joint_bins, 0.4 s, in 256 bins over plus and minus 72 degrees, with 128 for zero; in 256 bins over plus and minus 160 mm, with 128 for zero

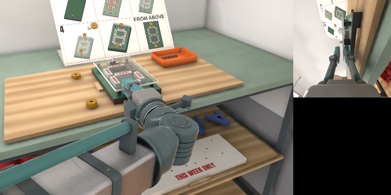R joints -26 79 60 60 95 -64 -12, 561 478 52, 0 100 0, 0 0 -100, 13. Torso joints 523. Base. Camera 359 -74 347, 36 80 -48, 91 -42 -1

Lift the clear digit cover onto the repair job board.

128 128 128 128 128 128 128 0 128 128 128 128
